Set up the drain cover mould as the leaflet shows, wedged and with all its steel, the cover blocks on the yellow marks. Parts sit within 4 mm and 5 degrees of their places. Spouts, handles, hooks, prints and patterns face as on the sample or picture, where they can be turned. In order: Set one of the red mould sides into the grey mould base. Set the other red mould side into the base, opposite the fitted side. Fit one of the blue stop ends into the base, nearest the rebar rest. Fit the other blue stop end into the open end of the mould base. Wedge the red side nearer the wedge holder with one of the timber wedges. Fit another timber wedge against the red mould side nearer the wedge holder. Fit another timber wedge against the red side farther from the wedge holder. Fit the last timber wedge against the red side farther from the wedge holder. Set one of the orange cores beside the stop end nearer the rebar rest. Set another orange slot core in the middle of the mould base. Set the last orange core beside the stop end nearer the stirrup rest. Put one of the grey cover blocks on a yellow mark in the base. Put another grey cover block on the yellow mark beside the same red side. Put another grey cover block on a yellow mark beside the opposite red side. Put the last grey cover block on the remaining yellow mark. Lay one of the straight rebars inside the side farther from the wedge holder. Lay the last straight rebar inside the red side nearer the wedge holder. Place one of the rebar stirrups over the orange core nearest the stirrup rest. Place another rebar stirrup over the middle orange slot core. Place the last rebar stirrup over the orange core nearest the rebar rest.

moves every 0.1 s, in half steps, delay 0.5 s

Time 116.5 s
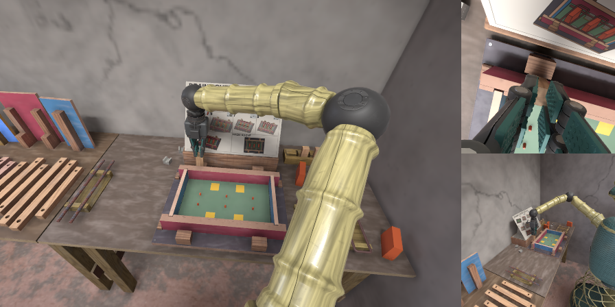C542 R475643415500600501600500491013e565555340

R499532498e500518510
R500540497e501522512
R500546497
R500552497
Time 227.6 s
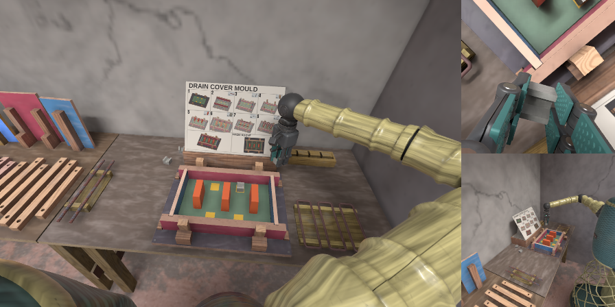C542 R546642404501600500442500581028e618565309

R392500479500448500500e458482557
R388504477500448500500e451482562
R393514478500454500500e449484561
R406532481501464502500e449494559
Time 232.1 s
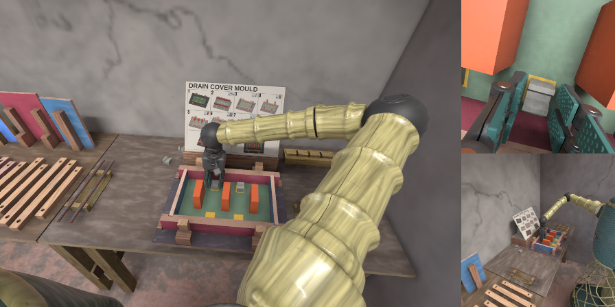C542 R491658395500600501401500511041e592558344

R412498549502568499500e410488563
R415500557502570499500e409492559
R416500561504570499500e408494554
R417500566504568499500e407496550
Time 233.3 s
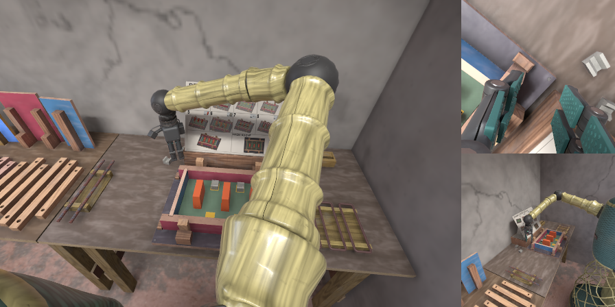C542 R444648425505600502487499599044e543550373

R492552513503510500500
R501538504
R501524502
hold
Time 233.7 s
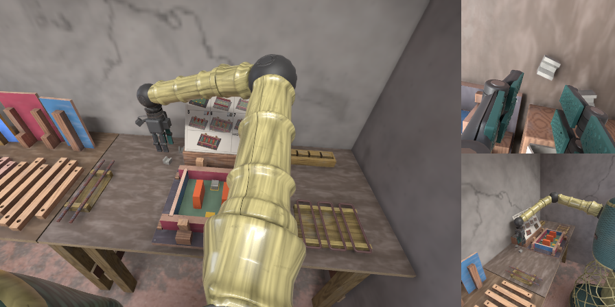C542 R432654437507600499528499596044e524555378

R502504499500500500500
Re507508500
hold
hold
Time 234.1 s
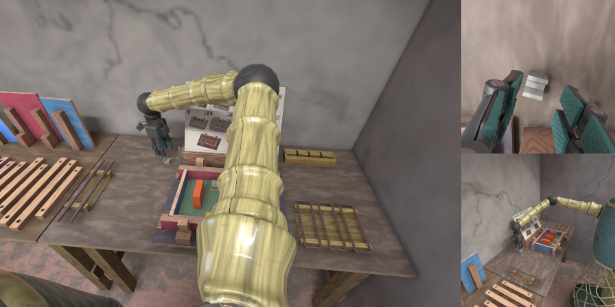C542 R431662439507600500532498595044e521559379

R500506497
R502514493
R504524492
R505530494
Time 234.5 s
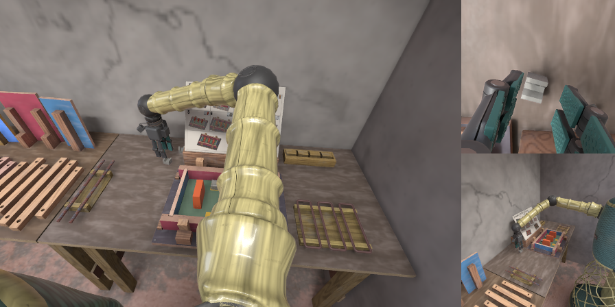C542 R431663438507600500532498595044e521561379

R505538496
R502542499e497526502
R502532499
R502520499
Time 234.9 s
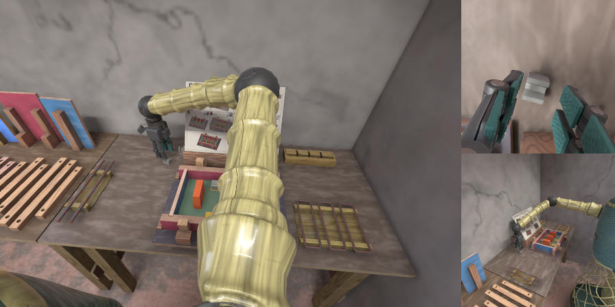C542 R431665438507600500532498595044e522561379

hold
hold
R500500500500500500479
R500500500
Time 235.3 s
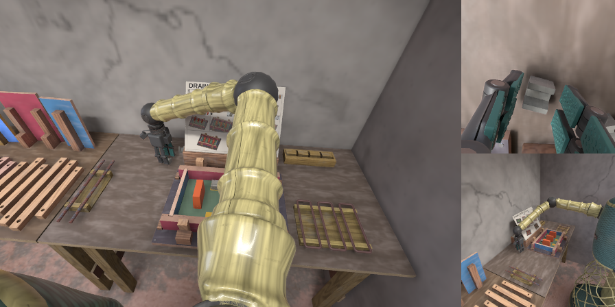C542 R432673437507600500532498595044e521566380

hold
hold
hold
hold
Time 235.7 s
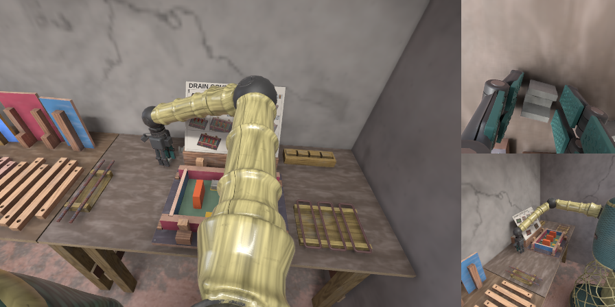C542 R432675437507600500532498595044e521566380

R500486500
R499470498
R498442494500502500500e512470496
R499422486500504500500e520456493
R506412468500512500500e533446487
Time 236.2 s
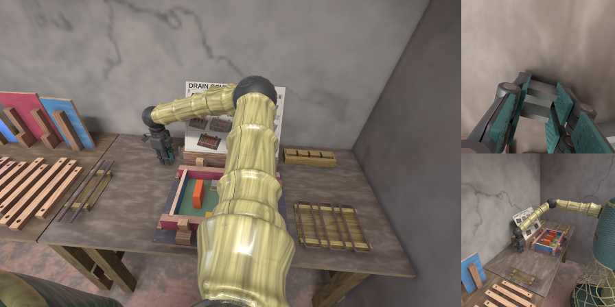C542 R432675437507600500532498595028e521566380

R514412449500520500500e545442483
R523430435497528500500e553448480
R530450427497532500500e554456479
R534470419497536500500e556466478
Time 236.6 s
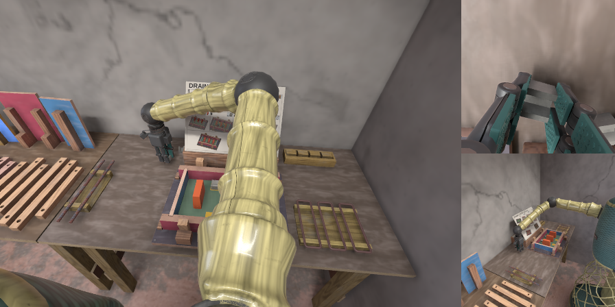C542 R432666436507600500533498594028e524560379

R536480412497538500500e558470477
R538490408497538500500e559476475
R540496404497538500500e561482474
R541500401497538500500e559484473
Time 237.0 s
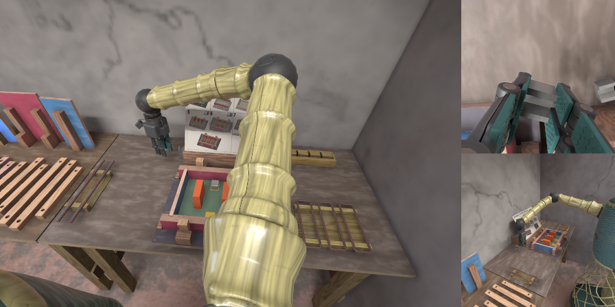C542 R436650425506600499548497588028e534548375

R544500402497538500500e557486472
R545500401497538500500e560488470
R544500402498538501500e561492469
R546502402498538501500e560496467
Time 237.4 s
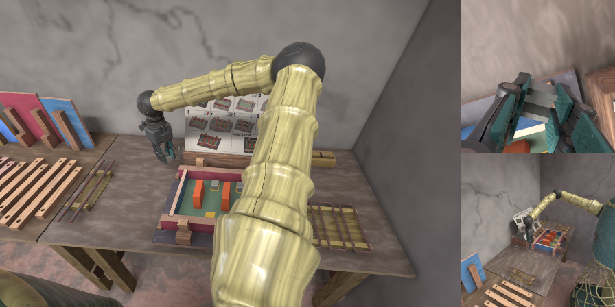C542 R445646404505600497572498569028e547543369

R550502404497538500500e559498465
R554500409497538500500e565500461
R558500411497538500500e569504455
R563500425497534500500e575508450
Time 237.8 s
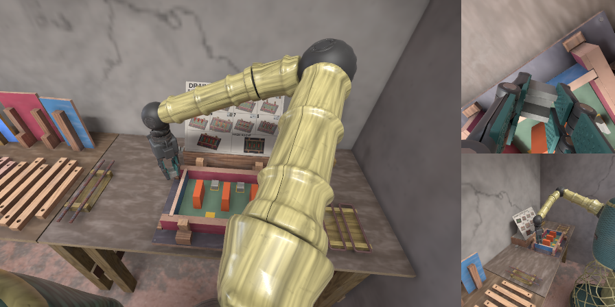C542 R453646386504600496587499550028e560540363

R568502441499532498500e577516446
R568504474500528500500
R568512501499524498500
R560528520499520498500
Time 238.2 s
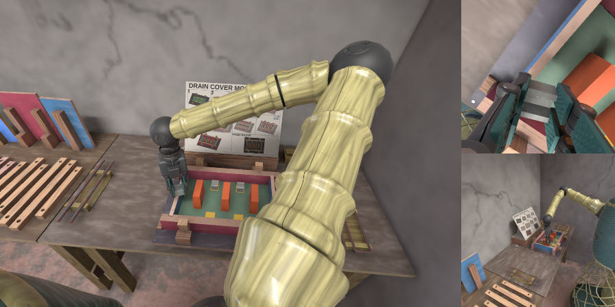C542 R466646364501600495598500520028e574540354

R548548521500516500500e538536474
R531556514500508500500e517534492
R514552509502504499500e502524506
R504538502
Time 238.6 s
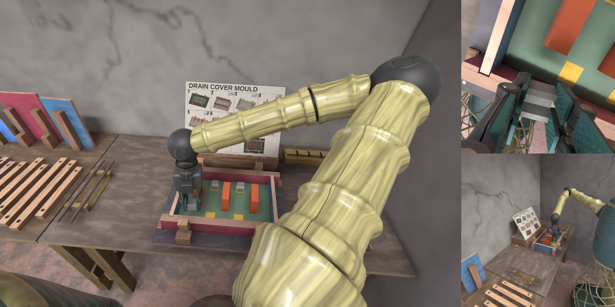C542 R479647356500600494600501501028e590544342

R500522500
R500510500
hold
hold
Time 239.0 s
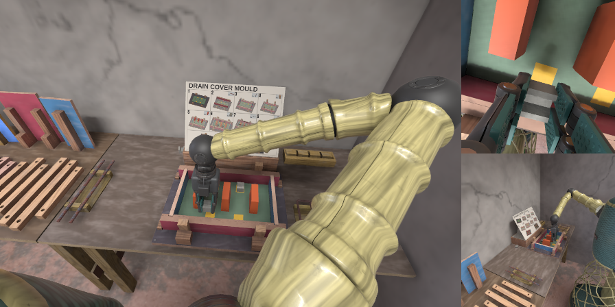C542 R488658360499600494600500491028e595550340

hold
R499498498
R499500498
R499510498
